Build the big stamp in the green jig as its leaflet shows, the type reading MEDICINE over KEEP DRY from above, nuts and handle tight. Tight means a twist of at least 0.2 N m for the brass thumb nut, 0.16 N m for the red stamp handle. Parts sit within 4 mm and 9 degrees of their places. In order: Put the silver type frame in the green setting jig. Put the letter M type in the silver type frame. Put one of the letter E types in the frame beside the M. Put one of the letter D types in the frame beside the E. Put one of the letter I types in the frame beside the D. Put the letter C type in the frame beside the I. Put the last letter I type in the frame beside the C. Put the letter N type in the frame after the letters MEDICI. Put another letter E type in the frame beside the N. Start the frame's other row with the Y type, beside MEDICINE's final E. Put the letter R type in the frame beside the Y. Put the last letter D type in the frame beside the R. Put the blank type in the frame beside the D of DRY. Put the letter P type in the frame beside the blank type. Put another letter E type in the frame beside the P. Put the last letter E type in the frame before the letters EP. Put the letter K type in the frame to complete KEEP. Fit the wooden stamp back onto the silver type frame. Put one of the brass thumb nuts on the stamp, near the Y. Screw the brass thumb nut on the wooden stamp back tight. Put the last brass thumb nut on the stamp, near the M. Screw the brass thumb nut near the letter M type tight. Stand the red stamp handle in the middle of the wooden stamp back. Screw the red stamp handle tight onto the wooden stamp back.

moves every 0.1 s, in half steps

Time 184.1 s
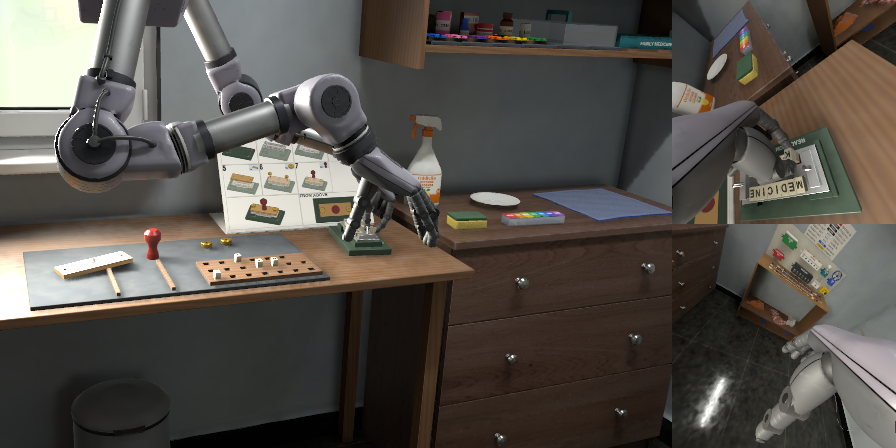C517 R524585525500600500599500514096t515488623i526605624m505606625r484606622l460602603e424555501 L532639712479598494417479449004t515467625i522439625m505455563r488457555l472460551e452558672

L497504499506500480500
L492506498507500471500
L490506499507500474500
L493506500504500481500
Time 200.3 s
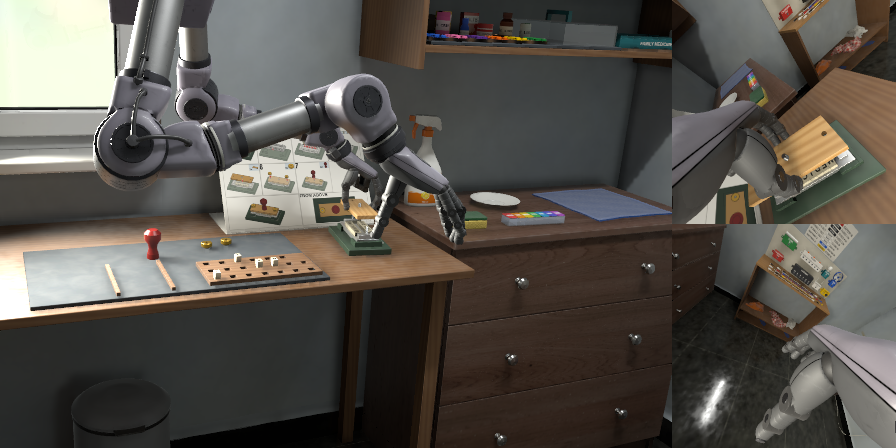C517 R535585530500600500599500514096t515488623i526605624m505606625r484606622l460602603e434555506 L524628719500600500403500475053t515488625i523420625m505420625r488458556l472461551e426562687

hold
L500502500
L502508499
L502510499
L502510499501500497500
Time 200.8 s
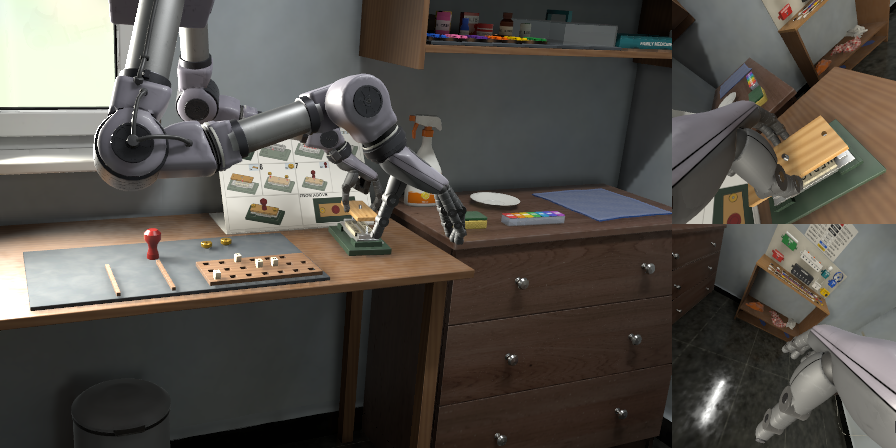C517 R535585530500600500599500514096t515488623i526605624m505606625r484606622l460602603e434555506 L524629719500600500403500475053t515488625i523420625m505420625r488458556l472461551e427562686

L502510499
L501512497
L503510498500502500500
L502510499
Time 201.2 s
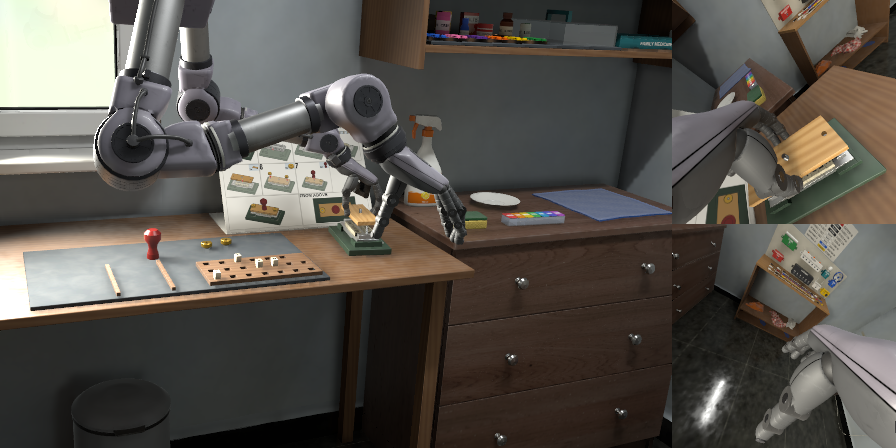C517 R535585530500600500599500514096t515488623i526605624m505606625r484606622l460602603e434555506 L525631719501600500403501475053t515488625i523420625m505420625r488458556l472461551e428563685

L503510501
L500510500
L500508500
L500508500
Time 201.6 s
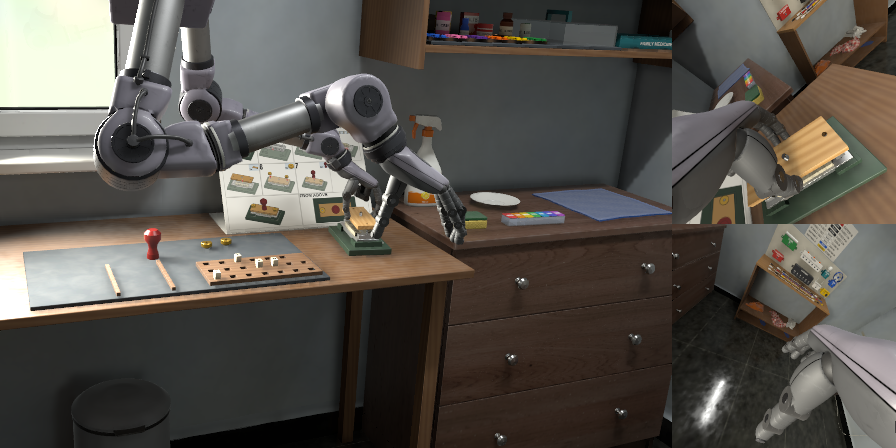C517 R535585530500600500599500514096t515488623i526605624m505606625r484606622l460602603e434555506 L525634719501600500403501476053t515488625i523420625m505420625r488458556l472461551e429563685

L500510500
L500510500
L500512500
L500510500
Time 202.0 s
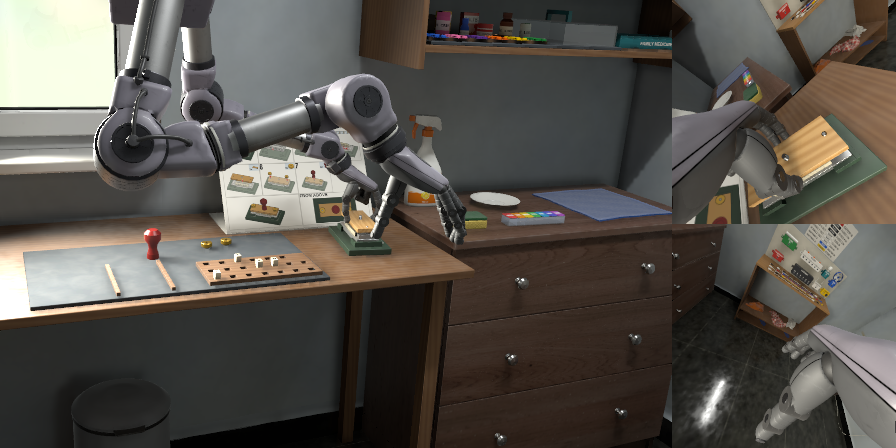C517 R535585530500600500599500514096t515488623i526605624m505606625r484606622l460602603e434555506 L525636719501600500403501476053t515488625i523420626m505420625r488458556l472461551e430563684

L500510500
L500510500
L500508500
hold
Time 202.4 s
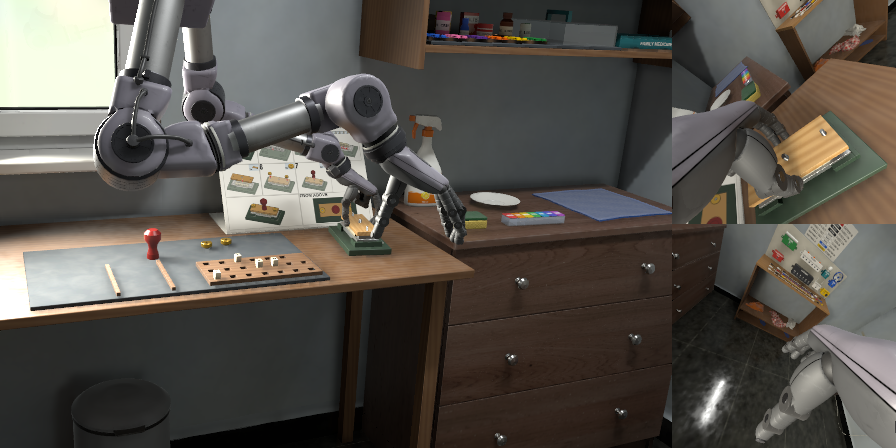C517 R535585530500600500599500514096t515488623i526605624m505606625r484606622l460602603e434555506 L525638719501600500403501476053t515488625i523421626m505421625r488458556l472461551e431563684

L500502500
hold
hold
L500500500
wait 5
Lt501490499i500505499m500504499
L500500500t500501500i500501500m500501500
Li500499500m500499500
hold
Lt501500500i500499500m500499500
Lt500501500i500499500m500499500
Lt500504500i501495500m500495500
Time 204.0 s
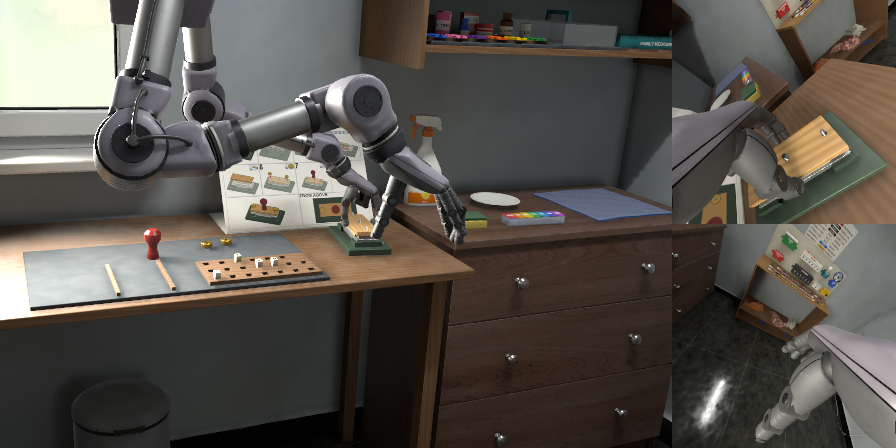C517 R535585530500600500599500514096t515488623i526605624m505606625r484606622l460602603e434555506 L525638719501600500403501476058t515491625i524418625m505418625r488458556l472461551e431563684

Lt500505500i501494500m500494500r500501505l500501504
Lt500503500r500502506l501502505
Lt500500499r500502506l500502505
L500498500t500499500r500501505l500501504
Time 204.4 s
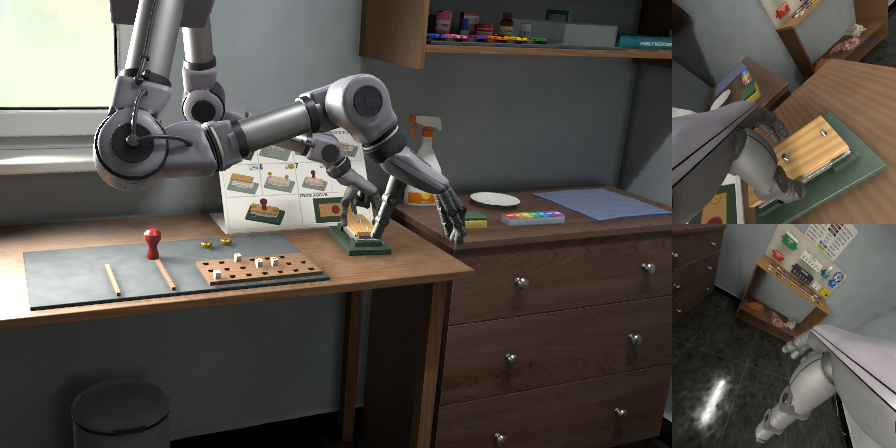C517 R535585530500600500599500514096t515488623i526605624m505606625r484606622l460602603e434555506 L525638719501600500403501476066t515494624i524413625m505413625r489460563l473463557e431563684

Ll500500503
L500494500
L500484500r500500501
L500476500l500500501
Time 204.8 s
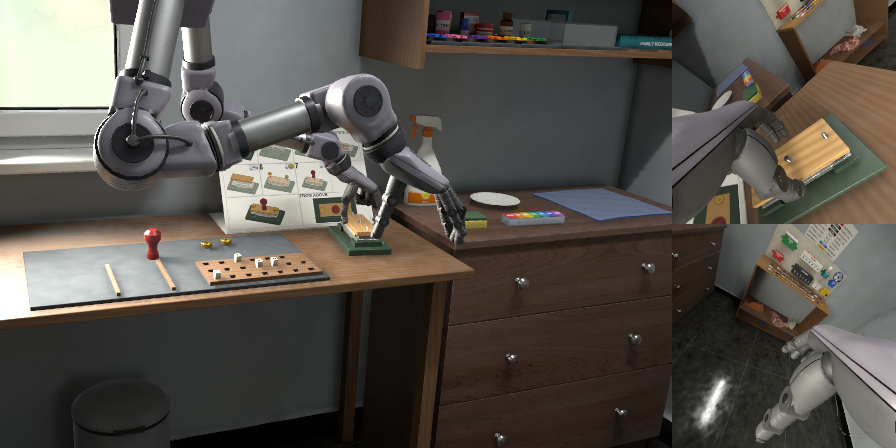C517 R535585530500600500599500514096t515488623i526605624m505606625r484606622l460602603e434555506 L525636719501600500403501476066t515494624i524413625m505413625r489460565l473463559e430563684

L500472500
L500476500
L498488501
hold
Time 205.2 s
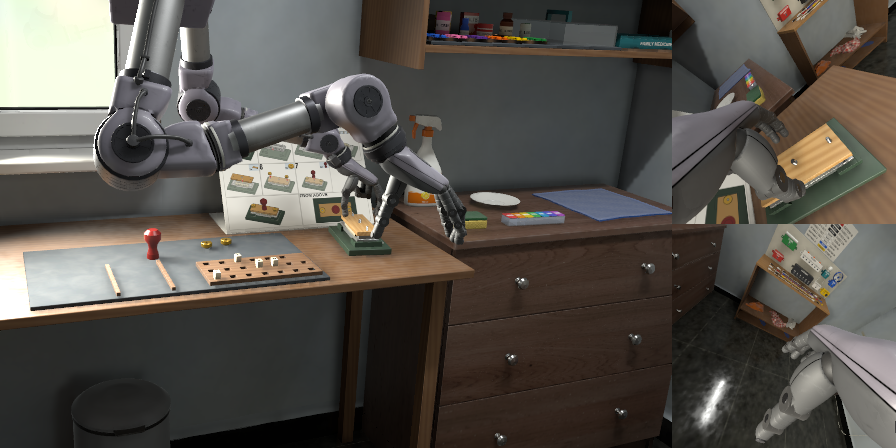C517 R535585530500600500599500514096t515488623i526605624m505606625r484606622l460602603e434555506 L525631719501600500403501476066t515494625i524413625m505413625r489460566l473463560e428563685

hold
hold
L484496494500486500500t500497500i500503500m500504500
L463492488500472500500t500493500i499507500m500507500
L441494479500456500500t500490500i499510500m500510500
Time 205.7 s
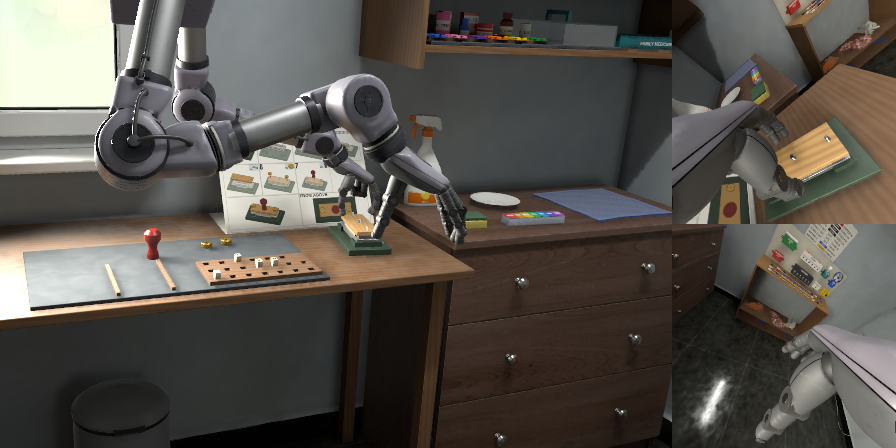C517 R535585530500600500599500514096t515488623i526605624m505606625r484606622l460602603e434555506 L521630718501600500406501466060t515491625i524416625m505416625r489460566l473463560e423563683

L430496477502442499500t500489500i499511500m500510500
L418498473502434499500t500490500i500505500m500505500
L412502472500430500500t500497500i500505500m500505500
L413504473500430500500t500497500
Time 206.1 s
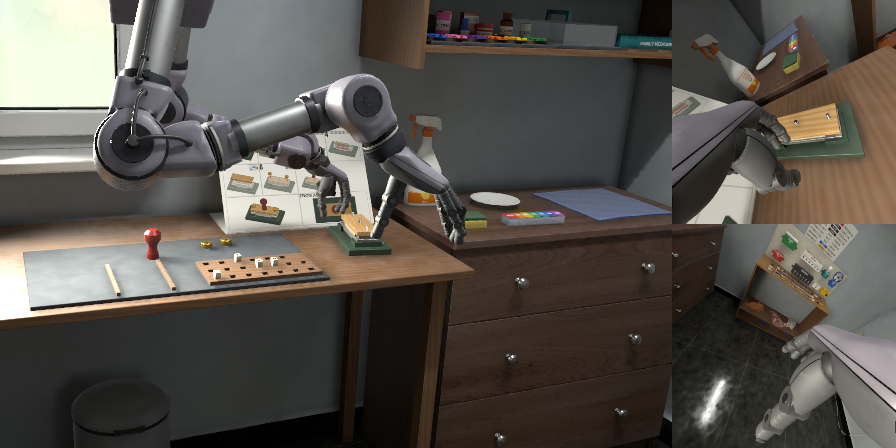C517 R535585530500600500599500514096t515488623i526605624m505606625r484606622l460602603e434555506 L504630712502600500432501427039t515480625i523425626m505426625r489460566l473463560e410564671

L412504472501428502500t500498499i500503499m500503499
L414506471501428502500t500499500i500501500m500501500
L411508470498426501500t500499500
L411510470498428501500
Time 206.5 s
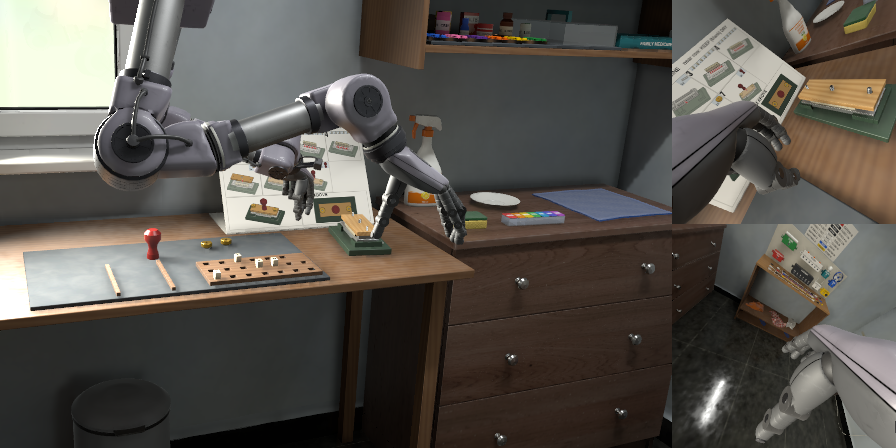C517 R535585530500600500599500514096t515488623i526605624m505606625r484606622l460602603e434555506 L485631706501600501480501402036t515479624i523428625m505428625r489460566l473463560e403563658

L410510473501428502500
L412512472501430502500
L412514472499430503500
L412516472499430503500
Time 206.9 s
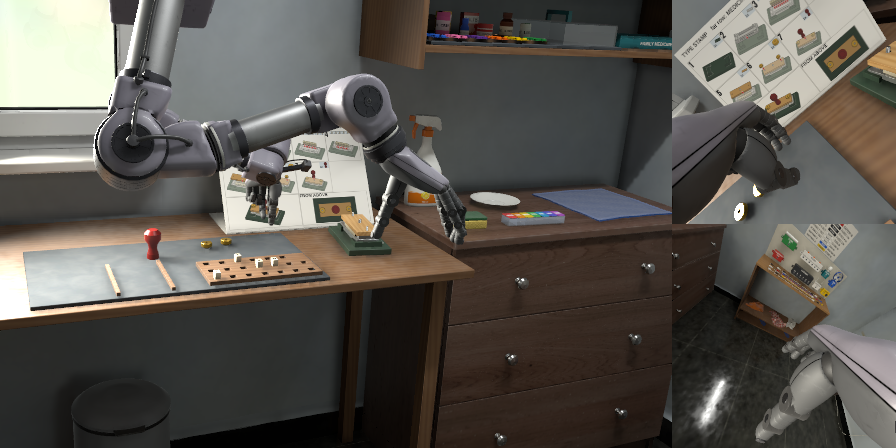C517 R535585530500600500599500514096t515488623i526605624m505606625r484606622l460602603e434555506 L466633700501600501533501405035t515478624i523428625m505428625r489460566l473463560e399561650

L412516472499428503500
L411518470497428502500
L411520470498428501500
L413520473498430501500
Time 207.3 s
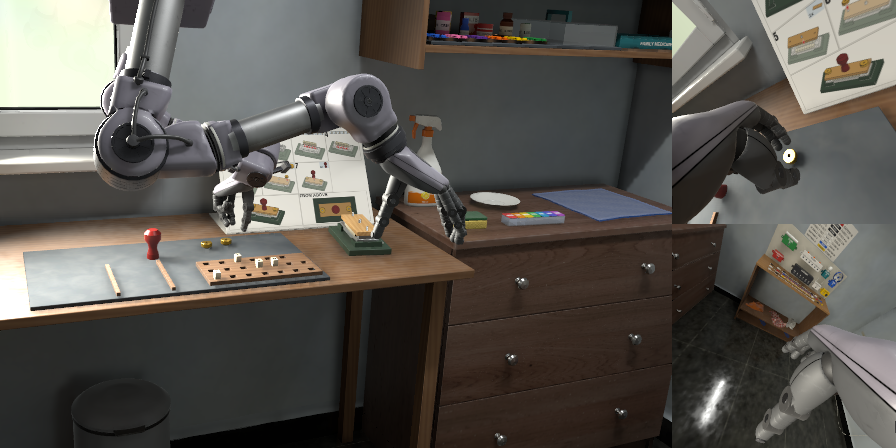C517 R535585530500600500599500514096t515488623i526605624m505606625r484606622l460602603e434555506 L447637694500600501576500435035t515478624i523428625m505428625r489460566l473463560e395559649

L420520473498436501500
L437516481498450501500
L460510486497466502500
L478506493498482504500
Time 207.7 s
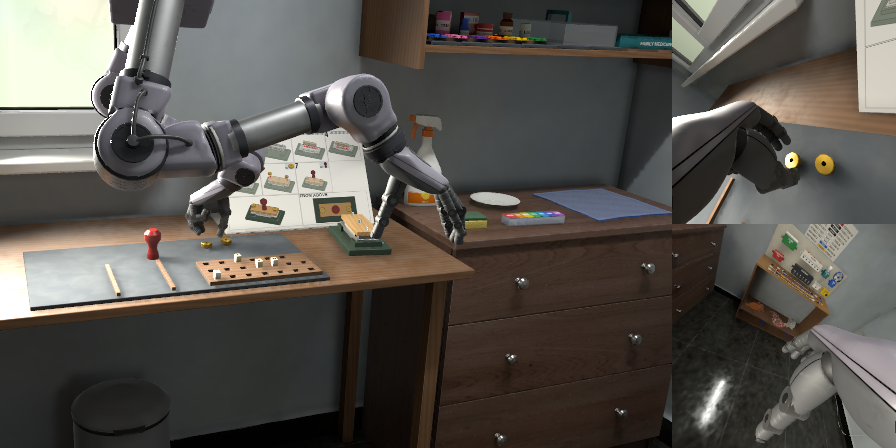C517 R535585530500600500599500514096t515488623i526605624m505606625r484606622l460602603e434555506 L433640689500600501595500469035t515478624i523428625m505428625r489460566l473463560e390557652

L493502497499494503500
hold
hold
L500516500499502498500
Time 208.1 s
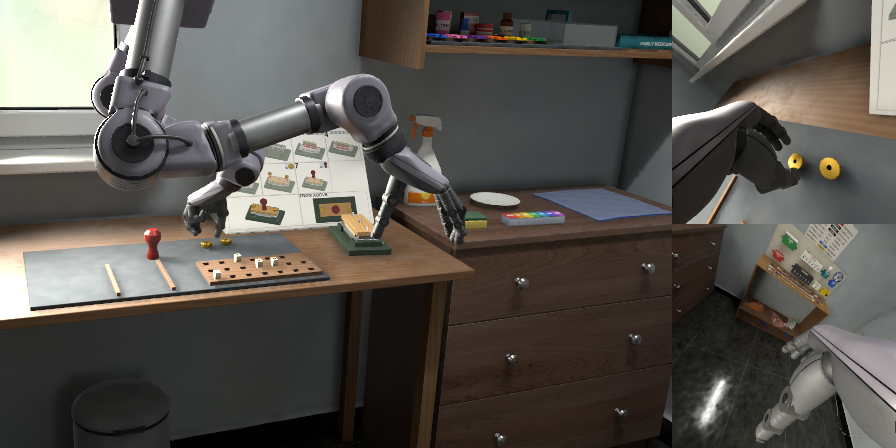C517 R535585530500600500599500514096t515488623i526605624m505606625r484606622l460602603e434555506 L432640689499600501596501471035t515478624i523428625m505428625r489460566l473463560e390557652

L498532501
L498532501499500498500
L500522500
L500512500
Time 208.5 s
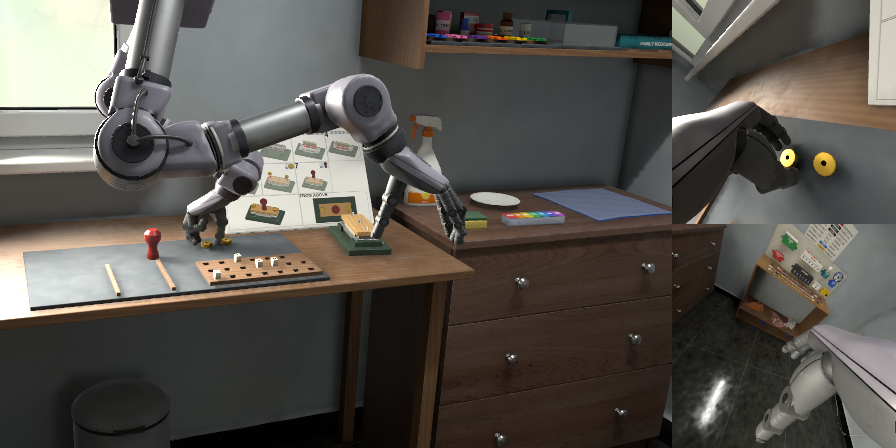C517 R535585530500600500599500514096t515488623i526605624m505606625r484606622l460602603e434555506 L432646689500600500596500471035t515478624i523428625m505428625r489460566l473463560e392558653

hold
hold
hold
Lt500497500i500504500m500504500
Lt500495500i499505500m500505500
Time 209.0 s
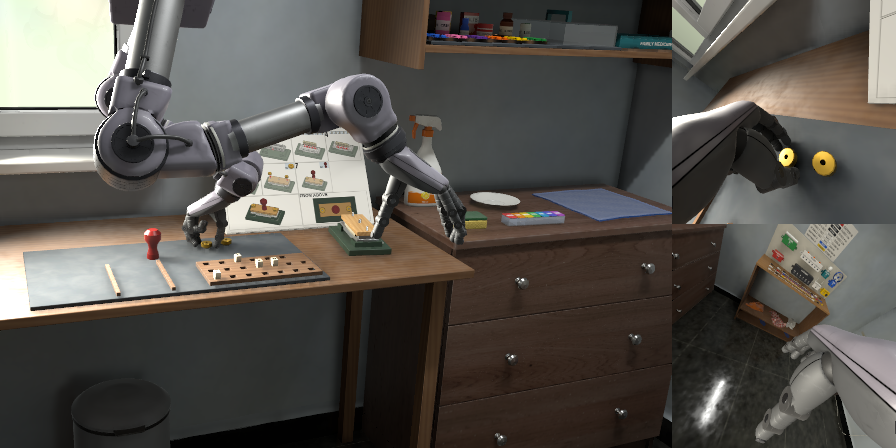C517 R535585530500600500599500514096t515488623i526605624m505606625r484606622l460602603e434555506 L432647689500600500596500471031t515477624i523430626m505430625r489460566l473463560e392558653

Li499506500m500505500
Lt500496500i499506500m500505500
Lt500496500i499506500m500505500
Lt500496500i499506500m500505500
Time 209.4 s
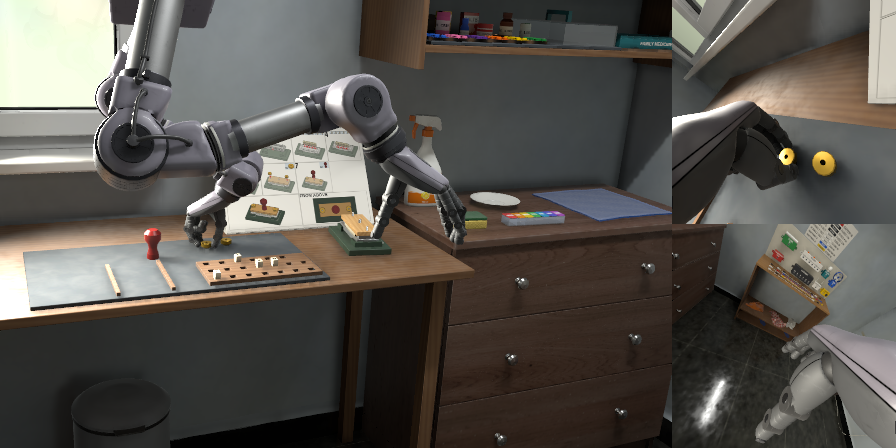C517 R535585530500600500599500514096t515488623i526605624m505606625r484606622l460602603e434555506 L432647689500600500596500471021t515473625i522436626m505437626r489460566l473463560e392558653

Lt500501500i500501500m500506500
Lt500497499i500503499m500501499
Lt500491498i500505498m500502498r500499499l500500499
Lt501489497r500500497l500500497
L503492501m500503499
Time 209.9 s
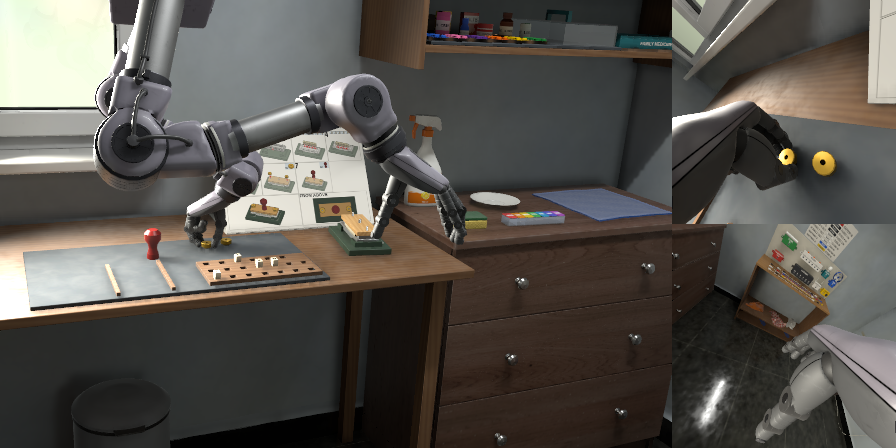C517 R535585530500600500599500514096t515488623i526605624m505606625r484606622l460602603e434555506 L432647689500600500596500471020t515472624i522437626m505438625r489460564l473463558e392558653

L506478501i500506499r500500497l500500497
L525468512500504500500t501491498r500500497l500500498
L557464529500508500500i499507498m500504498l500500498
L586466544500512500500r500500497l500500498
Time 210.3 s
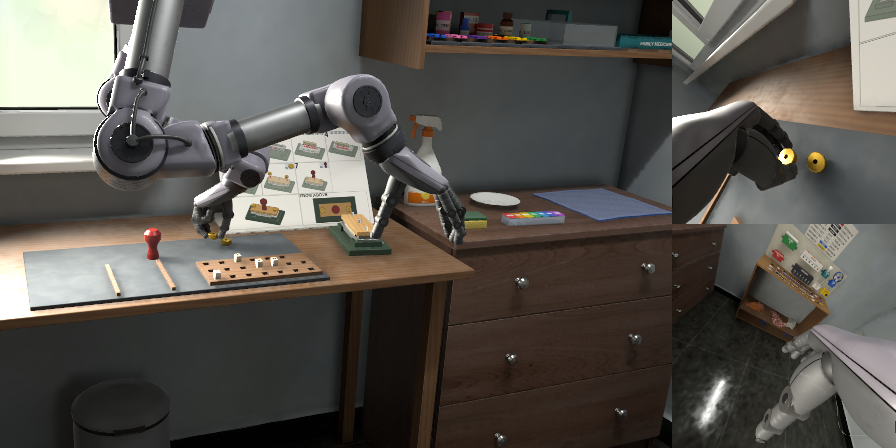C517 R535585530500600500599500514096t515488623i526605624m505606625r484606622l460602603e434555506 L438640692500600500595500468020t515472624i522437626m505437625r489460561l473463555e394559655

L602470553500514500500l500499498
L609474557500516500500t501490498r500499497l500499498
L612476558500516500500t502489498l500499498
L611478556500516500500r500499498l500499498
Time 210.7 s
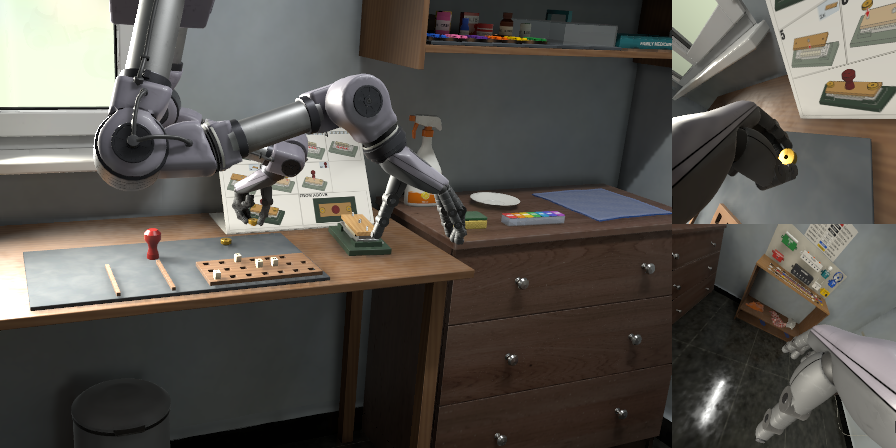C517 R535585530500600500599500514096t515488623i526605624m505606625r484606622l460602603e434555506 L461635704500600499590499457019t515472624i522437626m505438625r488459557l473462553e412565664

L614480557500516500500t502489497r500499499
L617482557500518500500i499507498m500504499r500499499l500499499
L614486557502518499500t501488497i499508498r500498499l500499499
L614490557502516499500
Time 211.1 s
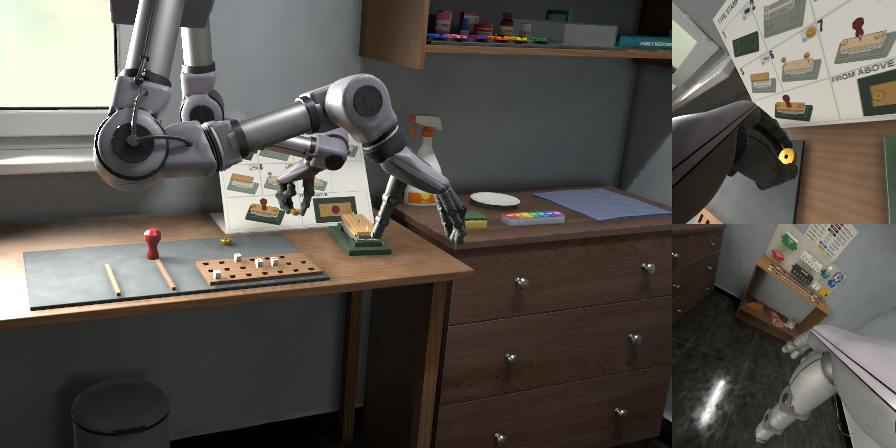C517 R535585530500600500599500514096t515488623i526605624m505606625r484606622l460602603e434555506 L483631715500600499585500447019t515472624i522437626m505438625r488458556l472460551e435566672

L617490557502516499500
L615492559502516499500m500505498
L607496554502516499500
L592498545502514499500
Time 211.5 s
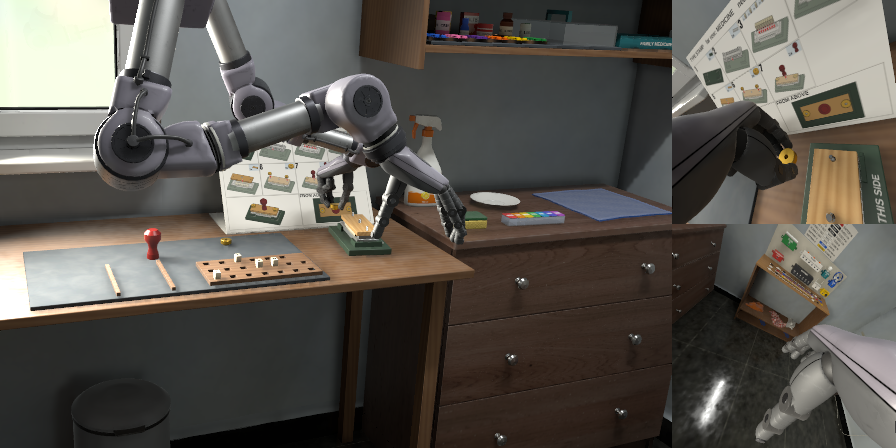C517 R535585530500600500599500514096t515488623i526605624m505606625r484606622l460602603e434555506 L511629730499600500577500436019t515472624i522437626m505438625r488457556l472460551e461559678

L567500533501510497500
L539502520499506498500
L514502507
hold
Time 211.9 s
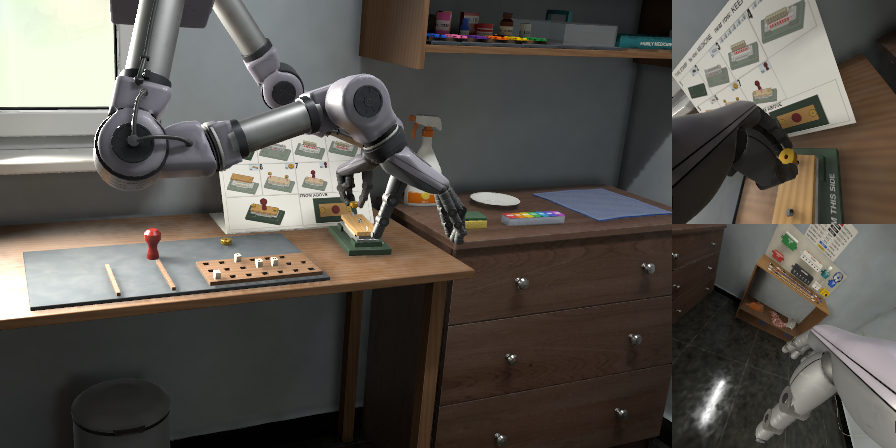C517 R535585530500600500599500514096t515488623i526605624m505606625r484606622l460602603e434555506 L521629735500600499574499433019t515472624i522437626m505438625r488457556l472460551e473552680

L499502498502500499500
hold
L500500500
L498502501
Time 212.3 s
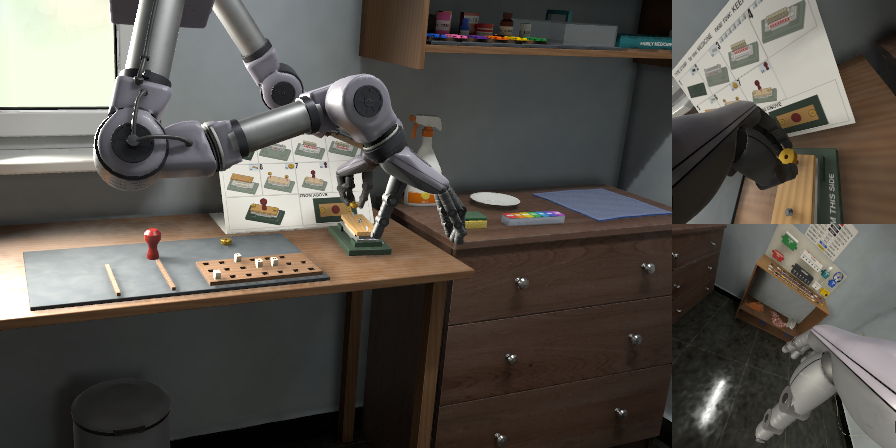C517 R535585530500600500599500514096t515488623i526605624m505606625r484606622l460602603e434555506 L521630735500600500574500433019t515472624i522437626m505438625r488457556l472460551e473552680

L498506501
L498510501
L498512501
L498510501
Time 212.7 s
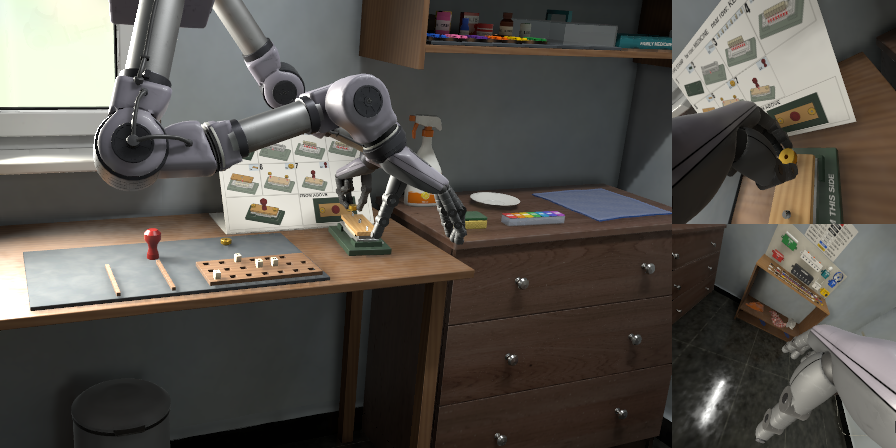C517 R535585530500600500599500514096t515488623i526605624m505606625r484606622l460602603e434555506 L521632735500600500574500433019t515472624i522437626m505438625r488457556l472460551e474552680

L500508500
L502506499
L500506500
L500508500
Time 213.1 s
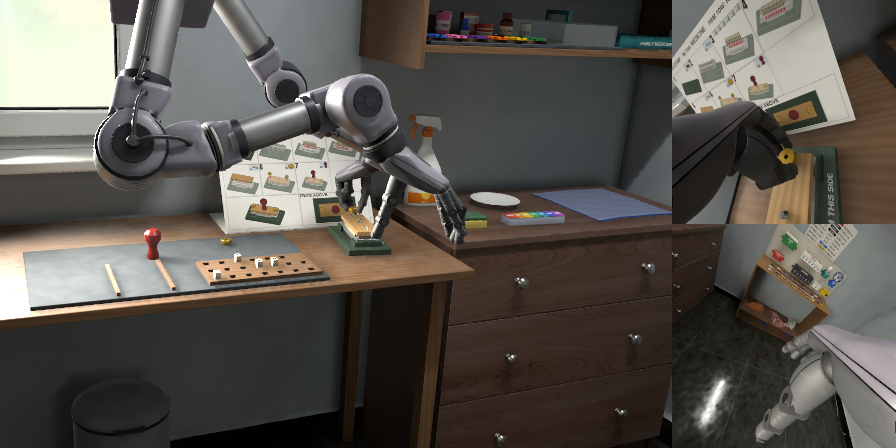C517 R535585530500600500599500514096t515488623i526605624m505606625r484606622l460602603e434555506 L521633735500600500574500433019t515472624i522437626m505438625r488457556l472460551e475551680

L500510500
L502508499
hold
hold
L500500500
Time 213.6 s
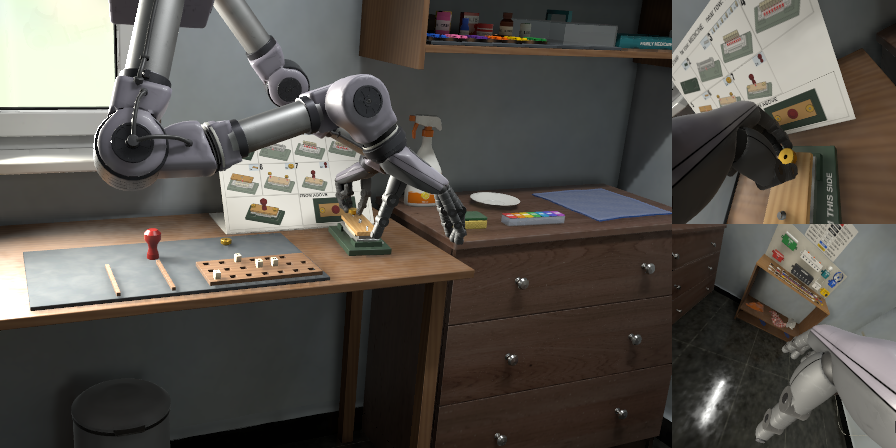C517 R535585530500600500599500514096t515488623i526605624m505606625r484606622l460602603e434555506 L521634735500600500574500433019t515472624i522437626m505438625r488457556l472460551e476550680

hold
hold
Lt503488497m500504499
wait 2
L502500499501510502500t503482494i499511496m500507497l500500501
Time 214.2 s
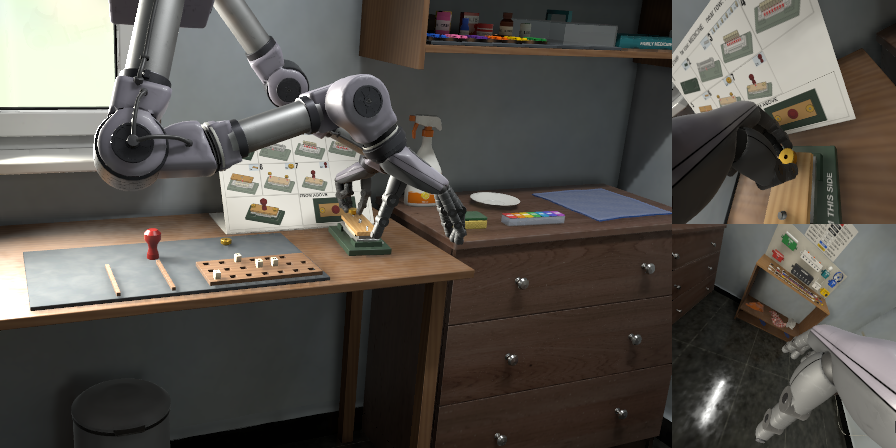C517 R535585530500600500599500514096t515488623i526605624m505606625r484606622l460602603e434555506 L521634735500600500573500432019t515472624i522437626m505438625r488457556l472460551e476550680

L502500499501526502500t503477492i499513495m500509496
L502502499500550500500t503477492i499514495
L502502499499580498500
L501502497499600498500l500500499
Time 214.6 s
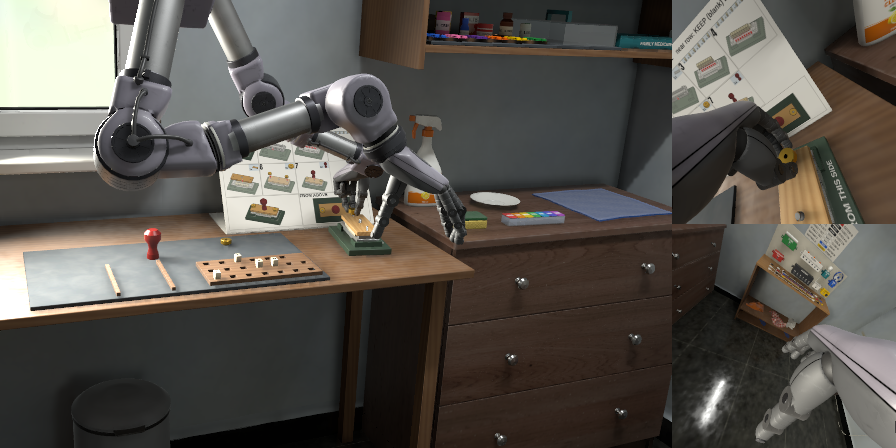C517 R535585530500600500599500514096t515488623i526605624m505606625r484606622l460602603e435555506 L521634735499600500535500406018t516470624i522437626m505438625r488457556l472460551e463558678

L499502498502608499500
L499502498502606499500
L499502498499608498500
L499502498499608498500
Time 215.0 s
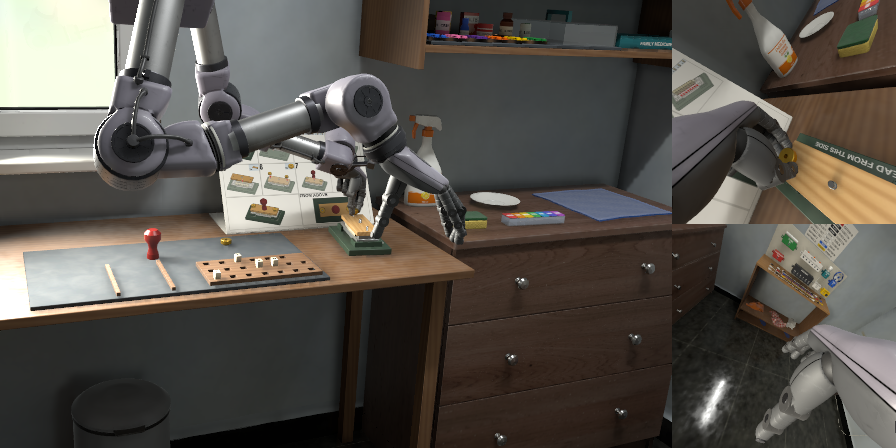C517 R535585530500600500599500514096t515488623i526605624m505606625r484606622l460602603e435555506 L521634734499600500456500410018t516470624i522437626m505438625r488457556l472460550e440564680

L497502499499606498500
L497502499499600498500
L497500499499590498500
L497502499499588498500
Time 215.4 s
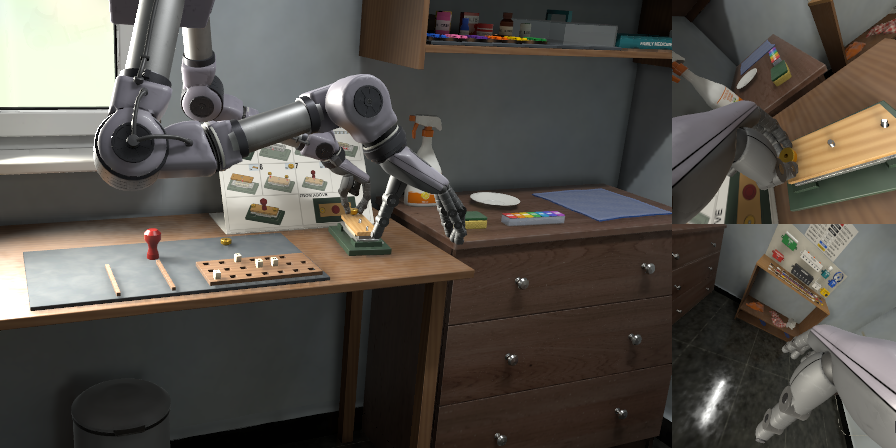C517 R535585530500600500599500514096t515488623i526605624m505606625r484606622l460602603e434555506 L521634734500600501407500463018t517470624i522437626m505438625r488457556l472460550e429561690

L497502502498584501500
L497502502498584501500
L497502502498586501500t500478493
L497502502498590501500
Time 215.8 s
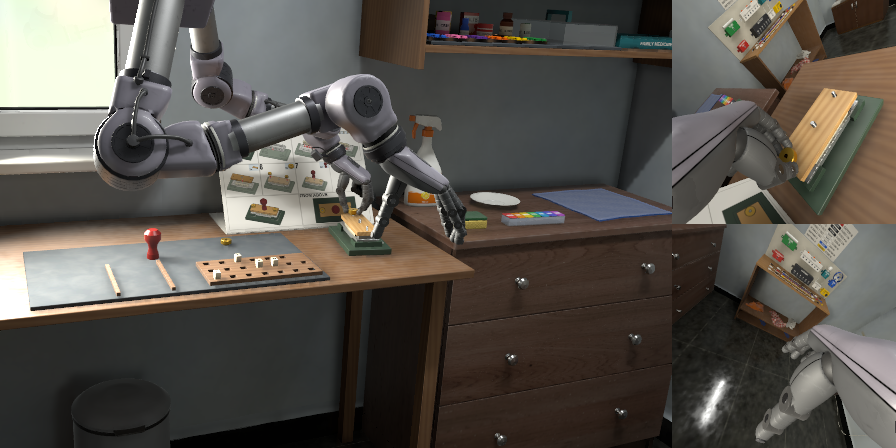C517 R535585530500600500599500514096t515488623i526605624m505606625r484606622l460602603e434555506 L520634734500600501403500526018t517470624i522437626m505438625r488457556l472460550e432555703

L498502501498590501500
L499500503498584501500
L499502503497574502500
L499500503498564501500
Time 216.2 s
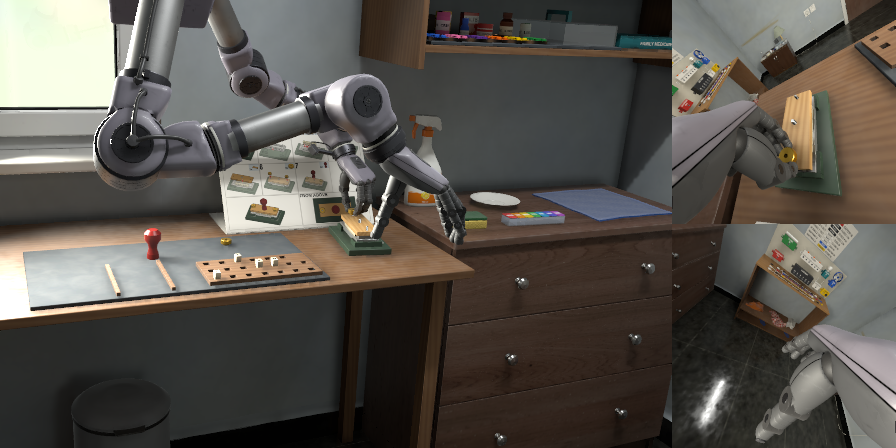C517 R535585530500600500599500514096t515488623i526605624m505606625r484606622l460602603e434555506 L520635734500600501431500572018t516470624i522437626m505439625r488457556l472460550e452548708

L498500501498540501500
L498500501
hold
hold
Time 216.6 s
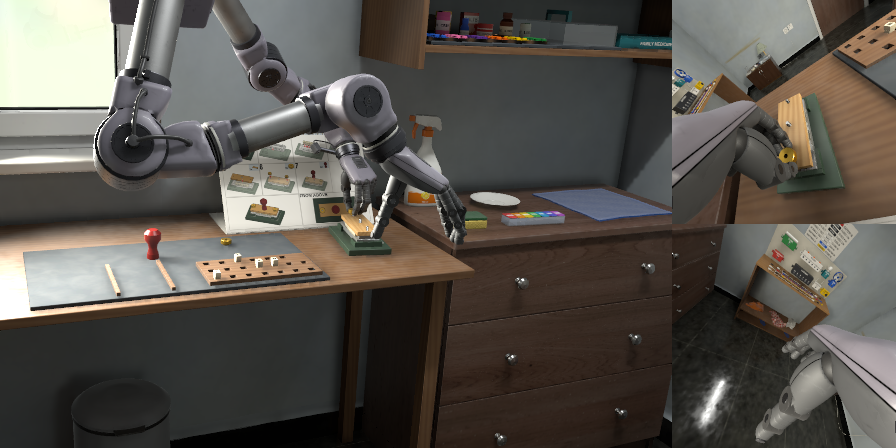C517 R535585530500600500599500514096t515488623i526605624m505606625r484606622l460602603e434555506 L520634734500600500444500583018t516470624i522437626m505438625r488457556l472460550e462544708

L498500501500496500500t500485496i499511497m500506498
L498500501500490500500t500495499i500503499m500502499
L498502501500474500500t501500500i500499500m500499500
L498502501500454500500t501500500
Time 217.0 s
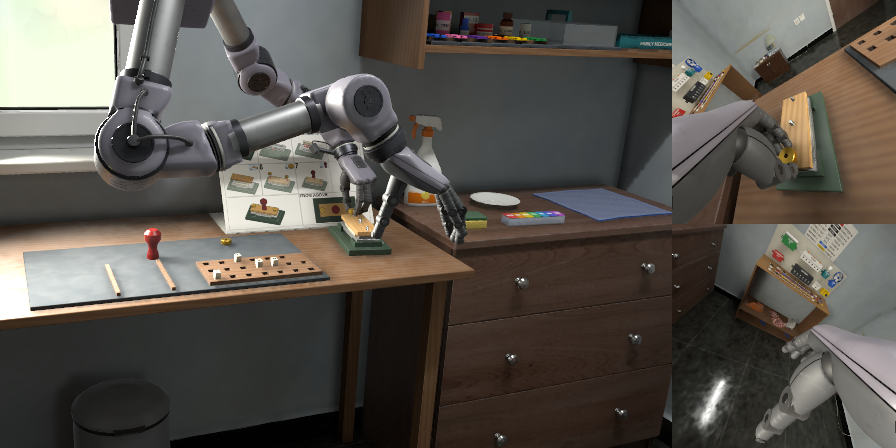C517 R536585530500600500599500514096t515488623i526605624m505606625r484606622l460602603e434555506 L520634735500600500433500574021t515472624i522435626m505437625r488457556l472460550e456546708

L498502501500428500500t500501500
L499502498500406500500i500500499m500499500
L498500497500402500500t500503500i500497500m500497500
L498500497501408497500i500497500
